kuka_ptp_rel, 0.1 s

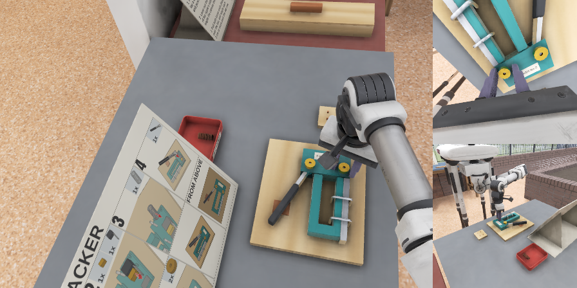R joints -64 108 79 129 70 87 -144, 599 -26 53, 1 0 -100, 98 -22 1, 29. Torso joints 534. Base. Camera 639 393 741, 28 -49 -83, -94 -33 -13

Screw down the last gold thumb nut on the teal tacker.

PTP_REL {A1 0.06, A2 0.07, A3 0.05, A4 -0.04, A5 0.00, A6 -0.02, A7 -0.42}
GRIP(0.3)
